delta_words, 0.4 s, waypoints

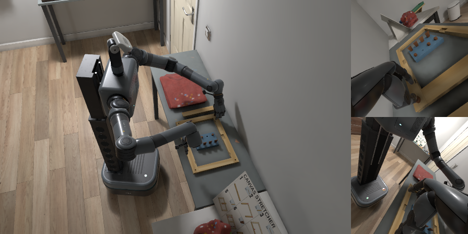R 69 1380 862, 0 100 0, -25 -1 97, 69, tips 17 -13 122, 29 101 125, 6 44 76, -13 40 68. L 307 1531 1184, 1 100 0, -26 0 97, 13, tips 17 -26 123, 25 -66 125, 6 -44 75, -13 -41 66. Base. Camera 1575, 1 79 61, 100 -2 0

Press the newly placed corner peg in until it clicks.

R right 9 down 10 away 13 cw 3 close 19t500517502i499492500m500500499r500500500 L up 10 tipaway 0 close 2t500498500i500500500m500500500r500500500 B500500500
